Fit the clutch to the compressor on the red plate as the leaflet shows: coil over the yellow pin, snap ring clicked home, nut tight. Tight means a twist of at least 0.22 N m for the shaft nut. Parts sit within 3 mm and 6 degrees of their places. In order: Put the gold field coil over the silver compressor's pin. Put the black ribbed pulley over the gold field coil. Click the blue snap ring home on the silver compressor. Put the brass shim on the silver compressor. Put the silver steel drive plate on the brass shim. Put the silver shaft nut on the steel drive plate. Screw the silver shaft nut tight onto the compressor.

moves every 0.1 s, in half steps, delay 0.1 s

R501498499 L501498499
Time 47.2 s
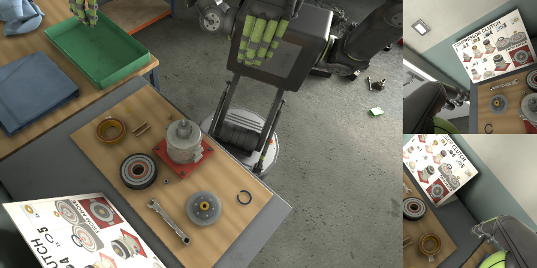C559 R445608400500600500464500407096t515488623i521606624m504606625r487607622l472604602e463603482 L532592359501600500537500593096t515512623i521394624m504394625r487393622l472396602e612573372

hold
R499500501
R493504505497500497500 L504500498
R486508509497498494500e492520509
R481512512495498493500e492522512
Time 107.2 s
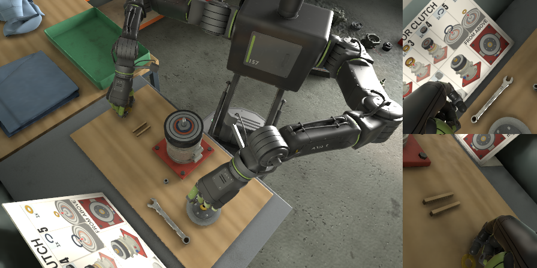C559 R447700386500600498471498404010t517529607i518563608m506544575r490540566l479539559e454653487 L515663300500600500588500547035t515487610i515419611m506456574r490460566l479461559e609621332

Rt500502498i500497498m500500499r500500499
Rt501504497i501495497m500500497r500500497l501500497
Lt501495496i501505496
R501496501i501495498m500500497r500500497
R504486501m500500497r500500497l501500497
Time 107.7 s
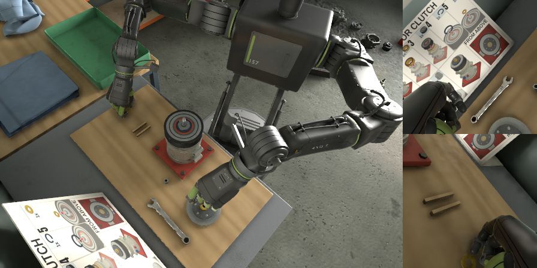C559 R447700386500600498471498404009t518530606i518564608m506544572r490540564l479539557e454653487 L515663300501600500588500547031t516485609i516422609m506456574r490460566l479461559e609621332

R510468495 Lt501495499i501505500
R519454488499498501500m500500497r500500497 Lt500497500i500503500
R533440476499496501500t500502499m500500497r500500497l500500498 Lt500491498i501508498m500500497r500500498l500499498
R545430465500496500500t499501499i500496499m500500497r500501498l500501498 Lt500499499i500503499m500501500r500500501l500499500
R555426458500496500500i500497499l500501499 Lt501492498i502509497m500500498r500500498l500499499
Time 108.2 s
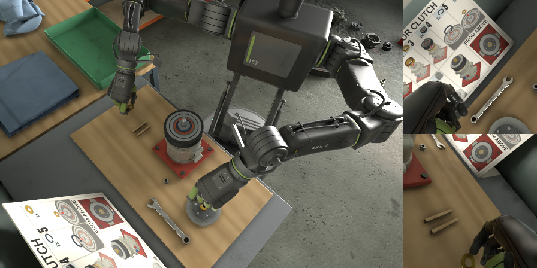C559 R452689382499600498473498404009t518529606i518564608m506544568r490539560l479539554e453651484 L515663300501600500588500547019t516477606i517429606m506456573r490460565l479461558e609621332

R559426456500496500500r499502500 Lt500502500i500501500m500500501r500500501l500500501
R562424456500494500500m500500501l500501501 Lt500502501i499497502m500500501r500500501
R563424455500494500500
R563424455500494500500 Lm500500501
R562426456e494430435
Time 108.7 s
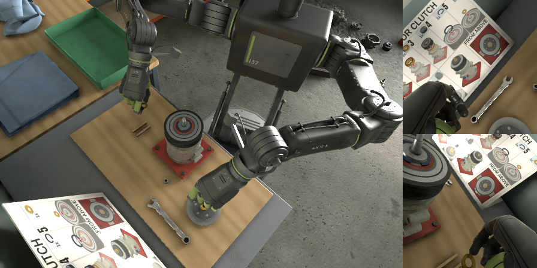C559 R468670370499600498477498403009t517529606i518564608m506544567r490541559l479541554e446638468 L515663300501600500588500547020t517478606i517429608m506457574r490460566l478461559e609621332

R562426456500496497500
R560428455499494499500
R567436450499494499500
R571446448500494500500
R568466451m500500501r500500501l500499501
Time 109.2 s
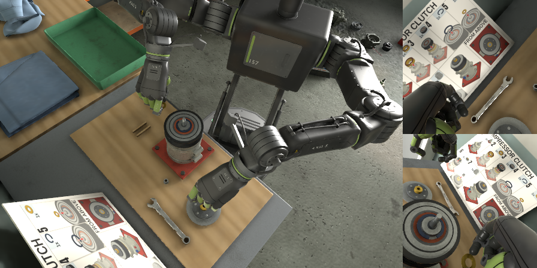C559 R485652357500600498481498402009t517529606i518564608m506544567r490541560l479541554e447620449 L515663300501600500588500547021t517478606i517428608m506457574r490460566l478461559e609621332

R563484455500496500500
R547498467e519472455
R530504479497498500500
R517502491
hold
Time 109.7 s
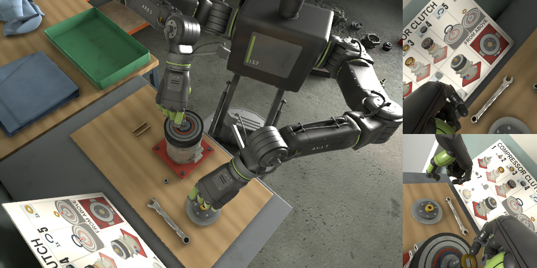C559 R497650348499600498484498401009t517529606i518564608m506544568r490541561l478540555e452610434 L515663300501600500588500547021t517478606i517428608m506457574r490460566l478461559e609621332

hold
hold
hold
hold
R506498500
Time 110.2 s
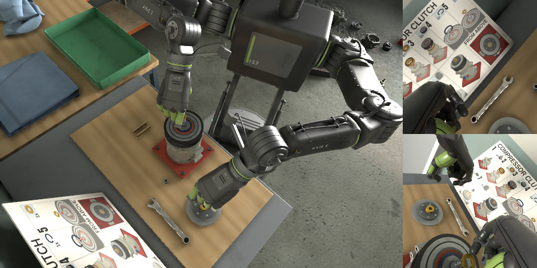C559 R497650348500600498484498401009t517529606i518564608m506544568r490541561l478540555e452610433 L515663300501600500588500547021t517478606i517428608m506457574r490460566l478461559e609621332

R511498499501502501500
R511502499
R506506500
R503510500
R501510501
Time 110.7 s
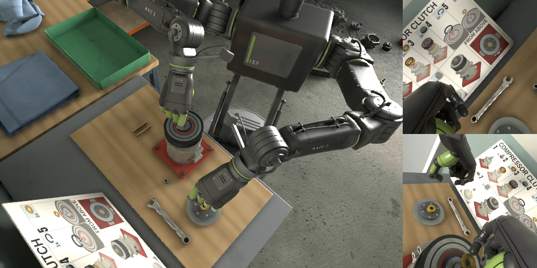C559 R499652347499600498483498401009t517529606i518564608m506544568r490541561l478540555e452609432 L515663300501600500588500547021t517478606i517428608m506457574r490460566l478461559e609621332

R503508503
R503508503
R504510501
R503510500
R501508501
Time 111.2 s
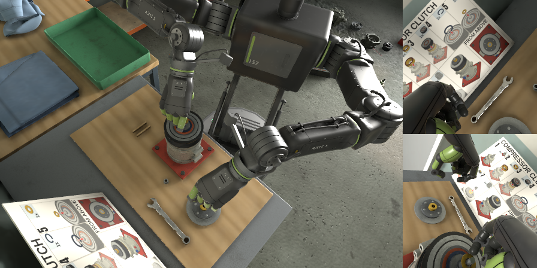C559 R499655347499600498484498401009t517529606i518564608m506544568r490541561l478540555e452611432 L515663300501600500588500547021t517478606i517428608m506457574r490460566l478461559e609621332

R501508501
R503510503
R503510503
R503508500
R503508500
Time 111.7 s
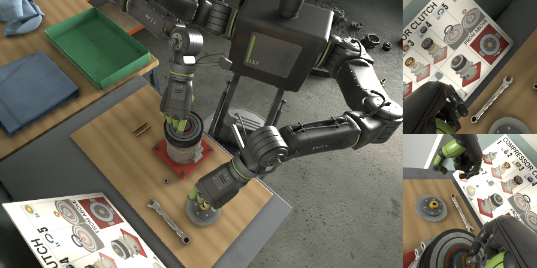C559 R499658348499600498484498401009t517530606i518564608m506544568r490541561l478540555e451612431 L515663300501600500588500547021t517478606i517428608m506457574r490460566l478461559e609621332

R503510503
R503510503
R501508501
R501498501500500500500
Rt500502499i500496499m500500499r500500499l501501499
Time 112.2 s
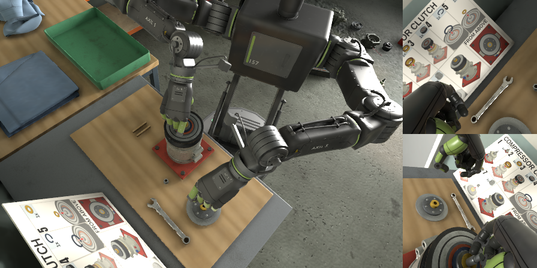C559 R499660347499600498484498401009t517530606i518563607m506544568r490541561l478540555e451613431 L515663300501600500588500547021t517478606i517428608m506457574r490460566l478461559e609621332

Rm500500498
Ri501496499r500501498
Rt500502499
hold
hold
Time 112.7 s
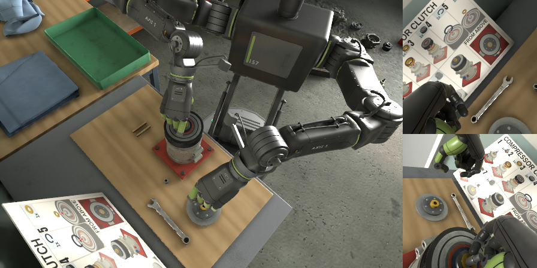C559 R499659347499600498484498401009t517530606i518563608m506544566r490542559l479541554e451613431 L515663300501600500588500547021t517478606i517428608m506457574r490460566l478461559e609621332

Rt500501499i500498499 L503512503
Rt500499500i500501500 L503534503
Rt500497500i500503500 L504558501
Rt499495501i499505500 L503576500
R494488503501496499500t499493501i499508500m500500502r500500502l500500502 L503584503e507536493
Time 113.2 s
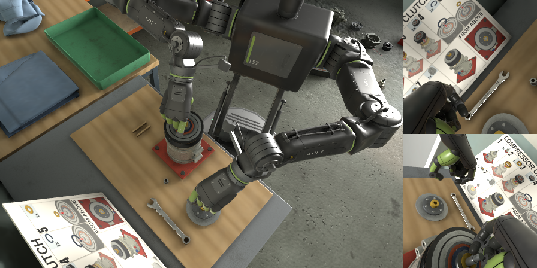C559 R499660347500600498484498401011t517528606i518565608m506544566r490542559l479541554e451613431 L515672300501600500588499547021t517478606i517428608m506457574r490460566l478461559e610625331

R483470506501490499500t499495500i499506500m500500505l500499504 L504580504e501534493
R460464512500478500500m500500506 L503562503500500503500e503530494
R434468519500466500500m500500505r500500502l501498503 L503544503
R415474525499456499500m500500503l501499502 L501526501
R405478527499450499500m500500502r500500502l500500502
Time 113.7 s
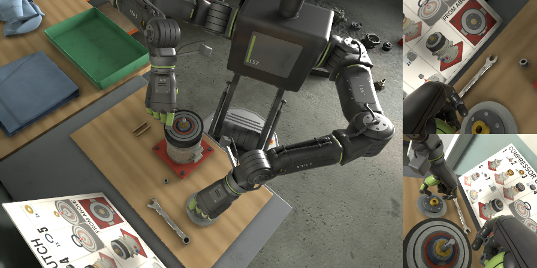C559 R487653350500600499503499400020t516523606i517572608m506544573r490542562l479539558e448617439 L515690300499600500588500547021t517478606i517428608m506457574r490460566l478461559e611633329

R404480526499450501500r500500502l500500501
R405482524499450501500r500500502l500500501
R406482526499448501500
R406482526499448501500r500499501e500504492 L504498501
R411482524500452503500r500499501e503492479
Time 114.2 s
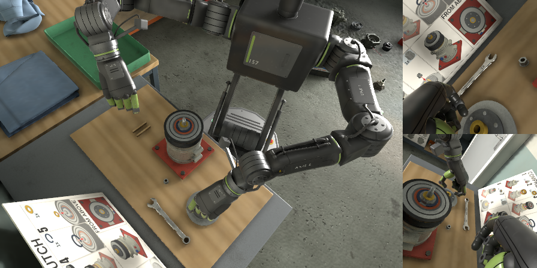C559 R461648357501600500548499413020t516522606i517572608m506544574r490542564l478539560e445627448 L515690300499600500588500547021t517478606i517428608m506457574r490460566l478461559e611634329

R420484522500458503500
R440486518500468503500r500499501
R460490512500476503500
R478494507500486503500
hold
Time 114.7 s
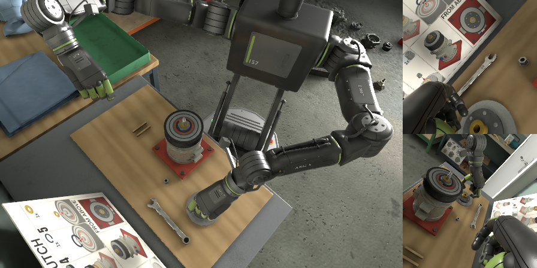C559 R443645361501600500572500431020t516522606i517572608m506544574r490540566l478539560e445625441 L515691300500600500588500547021t517478606i517428608m506457574r490460566l478461559e611634329

R500496503
hold
hold
R503498500
hold
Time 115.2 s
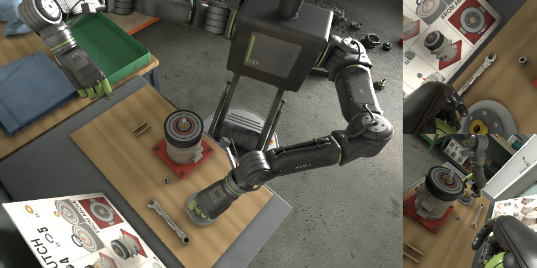C559 R442645361500600501574500432020t516522606i517572608m506544574r490540566l478539560e446625440 L515690300500600500588500547021t517478606i517428608m506457574r490460566l478461559e611634329

R503498500
R503498500
hold
hold
hold
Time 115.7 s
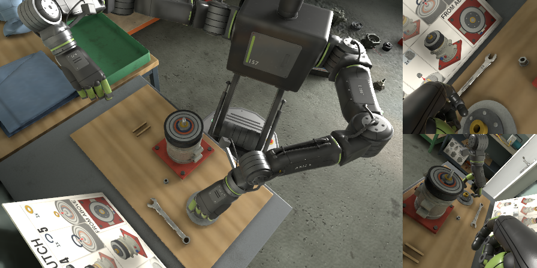C559 R442645361500600501574500432020t516522606i517572608m506544574r490540566l478539560e446625440 L515691300500600500588500547021t517478606i517428608m506457574r490460566l478461559e611634329

L501502501
L501508501
L500510503
L499508501499500499500
L500508500
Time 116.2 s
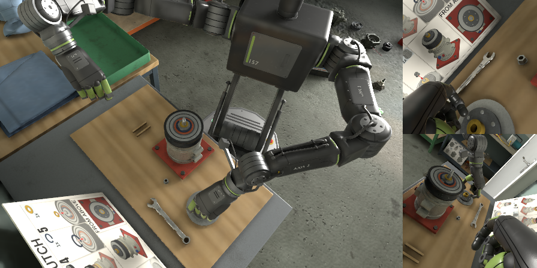C559 R442645361500600501574501432020t516522606i517572608m506544574r490540566l478539560e446625440 L515693300500600500588500547021t517478606i517428608m506457574r490460566l478461559e611635329

L501508501
L503510503
L503510503
L503510500
L501508501
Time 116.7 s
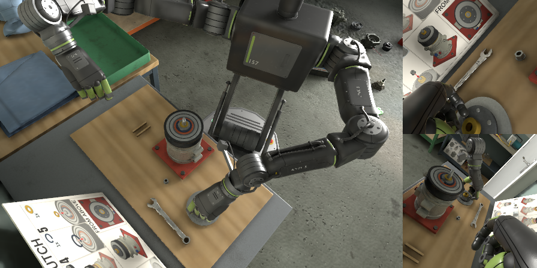C559 R442645361500600501574501432020t516522606i517572608m506544574r490540566l478539560e446625440 L514695300500600500588500547021t517478606i517428608m506457574r490460566l478461559e610637329

L501508501
L501508501
L504510501
L501498501
hold
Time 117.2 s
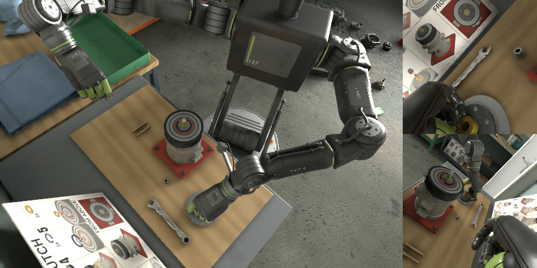C559 R442645361500600501574500432020t516522606i517572608m506544574r490540566l478539560e446625440 L514698300500600499588500548021t517478606i517428607m506457574r490460566l478461559e610638329

Li500499500
L504498501
hold
hold
Lt500499500i500501500
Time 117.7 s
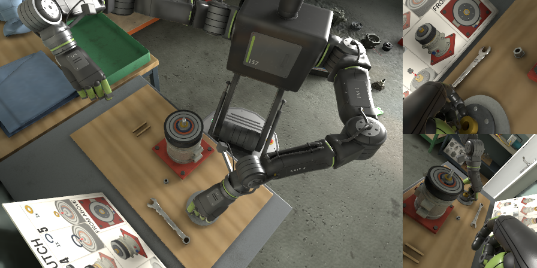C559 R442645361500600501574501432020t516522606i517572608m506544574r490540566l478539560e446625440 L514697300500600500588500547021t517478606i517428607m506457574r490460566l478461559e610638329

Lt501495500i501505500
hold
Li500505500
Lt500498500i500505500
Li500499500
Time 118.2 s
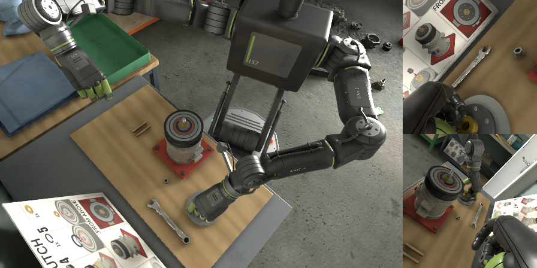C559 R442645361500600501574500432020t516522606i517572608m506544574r490540566l478539560e446625440 L514697300500600500588500547014t518473606i517432608m506457574r490460566l478461559e610638329

Lt499503500i500501500
Lt500494497i501509496m500500498r500500498l501500499
Lt502482492i504520490m500500497r500500497l501500498
Lt504471485i507528481m500500497l501500497
Lt504471484i506527480m500500497r500500497
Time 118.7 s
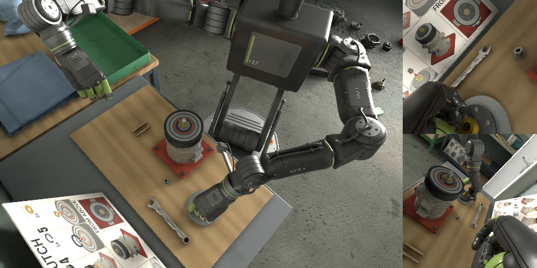C559 R442645361500600501574501432020t516522606i517572608m506544574r490540566l478539560e446625440 L514697300500600500588500548011t517472605i518435607m506457573r490460565l479461558e610638329

Lt503469482i504530478m500500497r500500497l501500498
Lm500500497l500500498
Lt505470481m500500497r500500497l500500498
Lm500500497l500500498
Rt500501500i500499500
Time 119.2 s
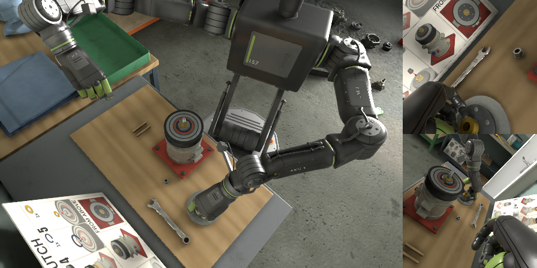C559 R442645361500600501574500432020t516522606i517572608m506544574r490540566l478539560e446625440 L515697300500600500588500547010t517470606i518434608m506456568r490460560l479460554e610638329

L501496499i507531476m500500497r500499497l500499498
Rt500504499i500496499m500500498r500500498l500500498 L501488499
Rt500501500i500499500m499500500r500500501l501500500 L500472503501500501500
Rt500503499i500497499m500500499r500500499l501500499 L499450510m500499498r500499499l500499499
Rt500499500i500499500m500500501r500500501l500500501 L498426520
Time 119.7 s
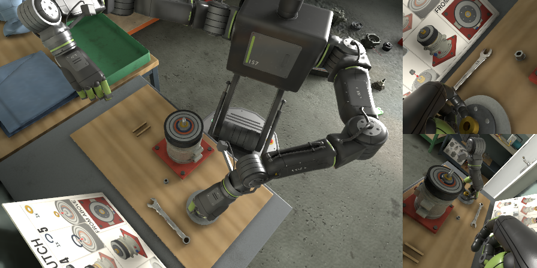C559 R442645361500600501574501432017t516525606i517569607m506544573r490540565l478539559e446625440 L514695300500600500588499547009t517469607i517434608m506456564r490459557l478459552e610637329

Rt501502500i501497499m500500499r500500499l500500499 L496406529
Rt500499500i500499500m500500501r500500501l500500501 L493394534t504471479r499499499l500499499e498442511
Rt500503500i500497500m500500499r500500499l500500499 L492394539e492440515
Rt500500501i500500501m500500501r500500501l500500501 L493394540e491444516
Rt500503500i500497500m500500499r500500499l500501499 L491394543e487448518
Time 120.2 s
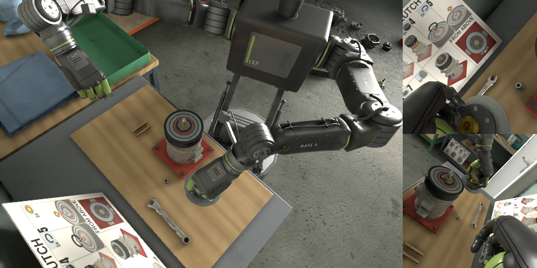C559 R442645361500600501574500432014t517526606i517567607m506543573r490540565l479539559e446625440 L512669309500600500588500547010t518469607i517433608m506455563r490458556l478458551e610624331

Rt501500500i500501500m500500501r500500501l500500501 L490400553e484448521
Ri500501500 L486412566e484450523
Rt500499500 L482432576e481456524
L483456579e478466521
L485474570e482476516
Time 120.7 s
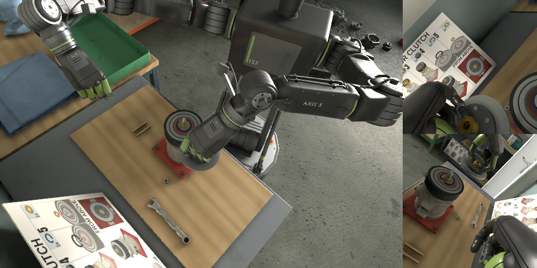C559 R442645361500600501574501432014t517527606i517567607m506543574r490540566l478539560e446625440 L508648325500600500588500547010t518469607i517433608m506455563r490458556l478458551e607610337

L490488550e486484512
L497494530
L502496513
hold
hold
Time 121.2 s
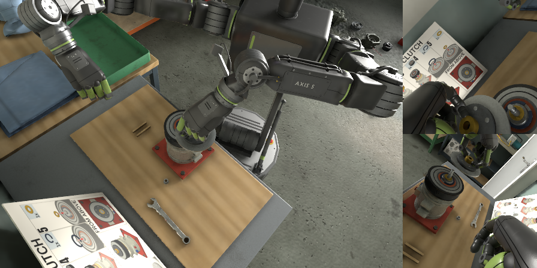C559 R442645361500600501574501432014t517527606i517567607m506543574r490540566l478539560e446624440 L506646335500600500588500547010t518469607i517433608m506455563r490458556l478458551e604606339

hold
hold
hold
R504496504
hold
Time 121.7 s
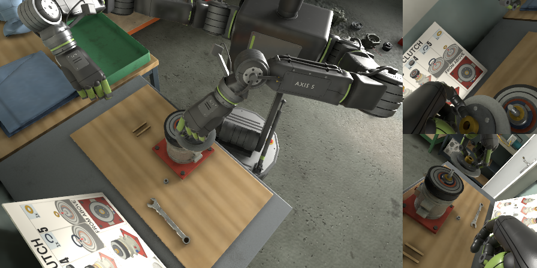C559 R442645361500600501574501432014t517527606i517567607m506543574r490540566l478539560e446624440 L506646335500600500588499547010t518469607i517433608m506455563r490458556l478458551e604606339

R503496503
hold
hold
L492496517
L481498536
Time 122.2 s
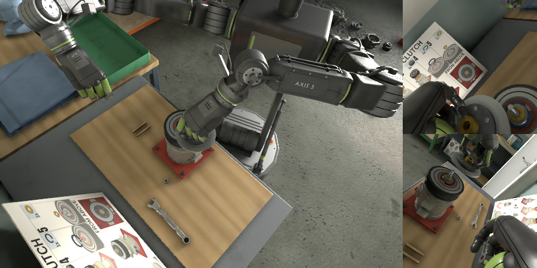C559 R442645361500600501574501432014t517527606i517567607m506543574r490540566l478539560e446624440 L506646335500600500588499547010t518469607i517433608m506455563r490458556l478458551e604606339

L473500551499502501500
L473500554
L478498545
L486496530
L494496516
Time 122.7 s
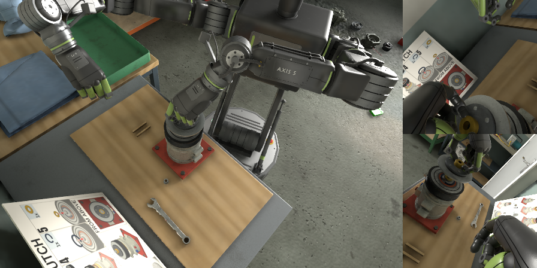C559 R442645361500600501574500432014t517527606i517567607m506543574r490540566l478539560e446624440 L499647347500600500588500547010t518469607i517433608m506455563r490458556l478458551e597605343

hold
hold
hold
L504498501
L504502501
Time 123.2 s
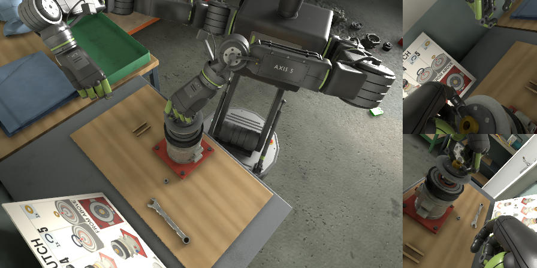C559 R442645361500600501574501432014t517527606i517567607m506543574r490540566l478539560e446624440 L498647348500600500588500547010t518469607i517433608m506455563r490458556l478458551e596605343

L504506501e499498501
L501508501e497498503
L501506501
L503506503
L504506501
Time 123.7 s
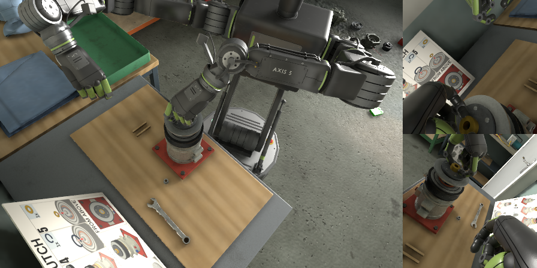C559 R442645361500600501574500432014t517527606i517567607m506543574r490540566l478539560e446625440 L498650348500600500588500547010t518469607i517433608m506455563r490458556l478458551e596605343

L504506501
L503506503
L501506501
L501508501
L504508501
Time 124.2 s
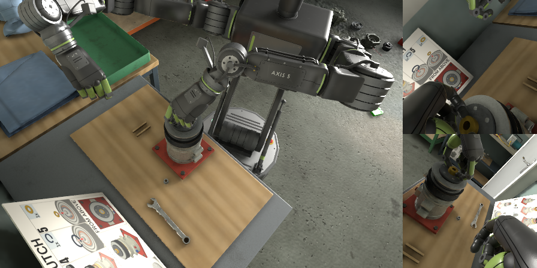C559 R442645361500600501574500432014t517527606i517567607m506543574r490540566l478539560e446624440 L498653348500600500588500547010t518469607i517433608m506455563r490458556l478458551e596606343

L504506501t503472480r500499500
L501508501
L501506501
L503506503
L504506501
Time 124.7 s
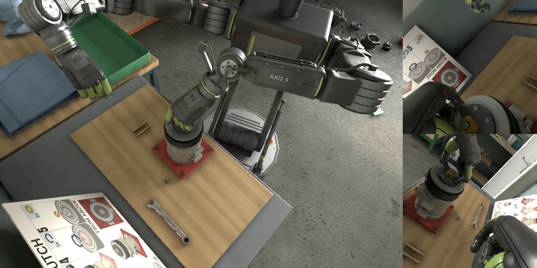C559 R442645361500600501574501432014t517527606i517567607m506543574r490540566l478539560e446624440 L498656348500600500588500547010t517469607i517433608m506455563r490457556l478458551e596607342

L504508501
L501506501
L501512501
L503496500500500500500
hold
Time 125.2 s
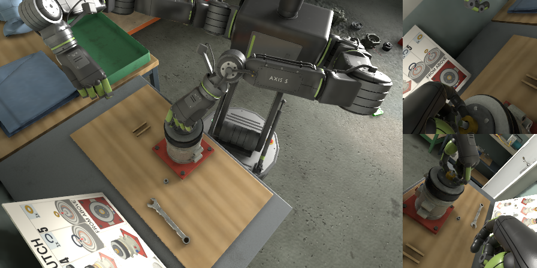C559 R442645361500600501574501432014t517527606i517567607m506543574r490540566l478539560e446624440 L498658348499600500588501547010t517468606i517432608m506455563r490457556l478458551e596608341

hold
hold
hold
hold
R516510488500496500500 Lt504474484i507531479
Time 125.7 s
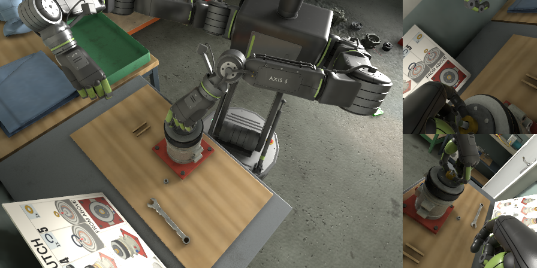C559 R442645361500600501574501432014t517527606i517567607m506543574r490540566l478539560e446624440 L498657348500600500588500547010t517468606i517432608m506455563r490457556l478458551e596608341

R534526471499492501500 L503498503t501487494i503516493
R549542455499488501500 Lt500501500i500500501
R557552446500484500500 Lt500503500i500497500
R564560442500482500500 Lt500505501i499495499
R565562440499482501500e509510449 L506494500t500509501i499494499m500501504r500502502l500501501
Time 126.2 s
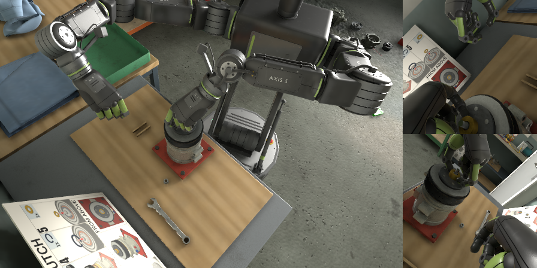C559 R453656351500600501580501441014t517527606i517567607m506543574r490540566l478539560e446627434 L498657348499600500588501547012t516471606i517431609m506455563r490457556l478458551e596608341

R566562439499482501500e513510444 L517480496m500501506r500501504l501502505
R564560439500482500500e517518440 L535466491t500505499i500499500m500500507l501503505
R566562439499482499500e519524434 L563464484t500501499i500501500m500500506r500501506l501502505
R566564439497482500500e524524432 L588470477m500500505l500500503
R565564437499482501500e532526429 L602474474i500501500m500500504r500501505l500500503
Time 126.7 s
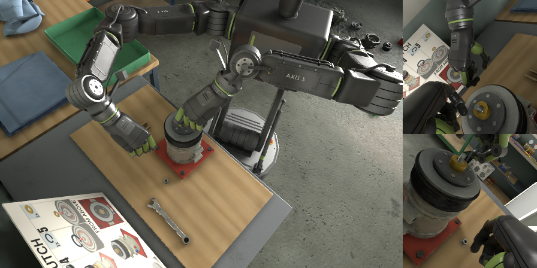C559 R470674334500600500590500456014t517527606i517567607m506543574r490540566l478539560e450631418 L508651345499600500588501547022t516478606i517427608m506456571r490459562l478461556e603606340

R562562440499482501500e538528426 L606476472r500500502
R556560448500484500500e539532436 L608480471501500499500r500500502
R546558458500488500500e537530444 L608480471l501500501
R530548473499492501500e526524462 L606480472
R515536489e512520484 L605480474
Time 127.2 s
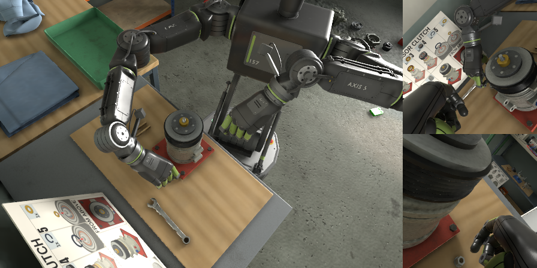C559 R485691320500600501595500469014t517527606i517567607m506543574r490540566l478539560e459638400 L536646337499600500588501547021t516478606i517428608m506456574r490460566l479461559e632606337

R506518497e505508494 L596480474
Re503504497 L585484478
L563486484
L542490489
L521496495
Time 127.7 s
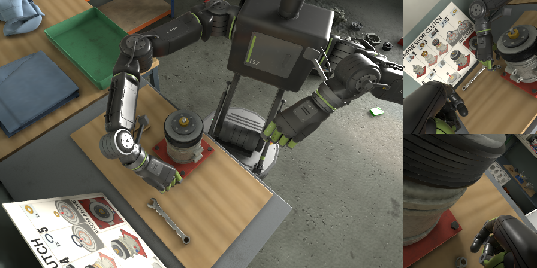C559 R486694318500600500595501470014t517527606i517567607m506543574r490540566l478539560e461641397 L558642330499600500588501547021t516478606i517428608m506456574r490460566l479461559e654612340

hold
hold
hold
hold
hold
